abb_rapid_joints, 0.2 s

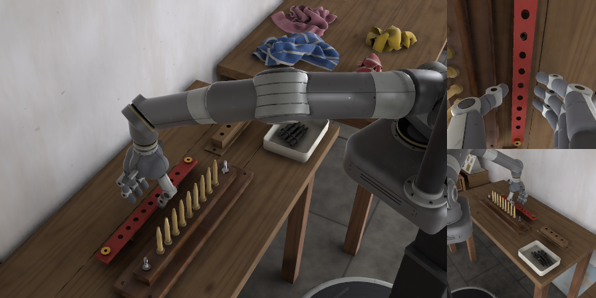R joints -76 73 -50 76 42 66 -26, 516 484 887, 3 1 -100, 92 38 3, 52, tips 0 -39 176, 30 37 178, 0 36 178, -30 37 178. Torso joints 878. Base. Camera -414 982 1965, 58 -47 -66, -62 -78 1
MoveAbsJ [-75.9,73.2,-50.4,75.7,41.7,66.5,-25.9], vmax, fine, tool0;
g_MoveTo 51.8;
Set_thumb [0.0,-38.8,175.6];
Set_index [30.3,36.9,177.8];
Set_middle [0.0,36.3,177.8];
Set_ring [-30.3,36.7,177.8];
Set_torso [877.8];
Set_base [0.0,0.0,0.0];

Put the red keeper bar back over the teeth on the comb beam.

MoveAbsJ [-75.6,74.5,-49.6,75.2,42.6,65.3,-25.5], vmax, fine, tool0;
g_MoveTo 51.6;
Set_thumb [0.0,-38.7,175.7];
Set_index [30.3,37.0,177.7];
Set_middle [0.0,36.6,177.7];
Set_ring [-30.3,36.8,177.7];
Set_base [-0.1,0.0,0.0];
